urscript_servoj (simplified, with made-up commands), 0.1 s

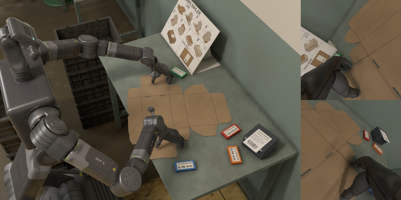R joints 43 36 -62 93 29 -74 61, 491 -185 24, -17 3 -99, 97 -16 -17, 93, tips 15 -8 124, 21 99 126, 4 102 125, -12 102 122, -28 101 104. L joints 64 21 -78 45 58 -49 14, 639 204 22, -13 15 -98, -95 25 16, 74, tips 15 -3 125, 21 -92 125, 4 -91 125, -12 -91 122, -27 -89 109. Torso joints 372. Base. Camera 72 -1005 1415, 25 60 -76, 91 -41 -3
right: servoj([0.7429, 0.6280, -1.0794, 1.6234, 0.5126, -1.2910, 1.0687])
right: rq_move(8)
right: set_thumb([0.015, -0.008, 0.124])
right: set_index([0.021, 0.099, 0.126])
right: set_middle([0.004, 0.102, 0.125])
right: set_ring([-0.012, 0.102, 0.122])
right: set_little([-0.028, 0.101, 0.104])
left: servoj([1.1166, 0.3586, -1.3528, 0.7878, 1.0060, -0.8527, 0.2365])
left: rq_move(60)
left: set_thumb([0.015, -0.003, 0.125])
left: set_index([0.021, -0.092, 0.125])
left: set_middle([0.004, -0.091, 0.125])
left: set_ring([-0.012, -0.091, 0.122])
left: set_little([-0.027, -0.089, 0.109])
set_torso([0.372])
set_base([0.000, 0.000, 0.0000])

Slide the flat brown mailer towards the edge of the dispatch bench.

right: servoj([0.7268, 0.6513, -1.0870, 1.6607, 0.5170, -1.2740, 1.0459])
right: rq_move(9)
right: set_index([0.021, 0.101, 0.126])
right: set_middle([0.004, 0.101, 0.125])
right: set_ring([-0.013, 0.102, 0.122])
left: servoj([1.0823, 0.4677, -1.3714, 1.0223, 0.9068, -0.9144, 0.4347])
left: set_index([0.021, -0.090, 0.125])
left: set_ring([-0.012, -0.092, 0.122])
left: set_little([-0.028, -0.092, 0.108])
set_base([0.000, 0.000, -0.0002])
